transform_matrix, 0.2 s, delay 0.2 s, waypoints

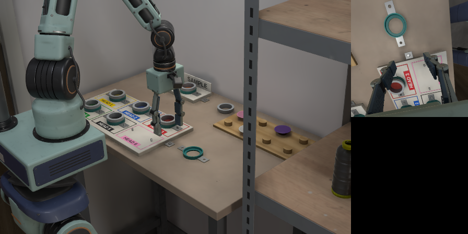R 353 -40 75, 1 0 -100, -100 -4 -1, 71. Base. Camera -537 -1224 876, 54 70 -47, 77 -63 -5
matrix: 0.039 -0.999 0.005 0.353 -0.999 -0.039 0.001 -0.040 -0.001 -0.005 -1.000 0.075; gripper: 0.071
base: 0.000 0.000 0.000

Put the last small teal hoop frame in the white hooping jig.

matrix: 0.040 -0.999 0.007 0.369 -0.999 -0.040 -0.002 -0.122 0.002 -0.007 -1.000 0.054
base: 0.000 0.000 -0.001
